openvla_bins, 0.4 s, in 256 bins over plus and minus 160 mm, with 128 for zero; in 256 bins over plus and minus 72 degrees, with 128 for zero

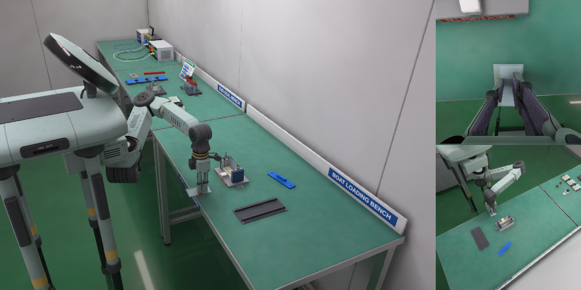R -69 172 1433, -1 88 48, 36 45 -82, 17. Base. Camera 870, 1 -87 -49

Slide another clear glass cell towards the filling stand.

125 125 133 128 123 126 37 128 128 128
